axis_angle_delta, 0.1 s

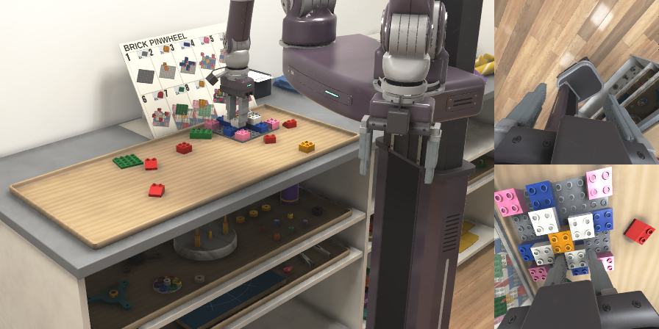R 67 -578 60, 0 -1 -100, -37 93 -1, 37. L 187 336 281, 1 1 -100, 71 -71 0, 94. Base. Camera 837 1161 742, -38 -83 -40, -91 42 -1

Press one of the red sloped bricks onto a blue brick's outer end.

right position: 2.2 1.8 1.6; rotation: 0.11 -0.07 0.99 0.3
left position: 0.0 0.0 0.0; rotation: -0.94 0.34 -0.11 0.1
base: 0.0 0.0 0.0
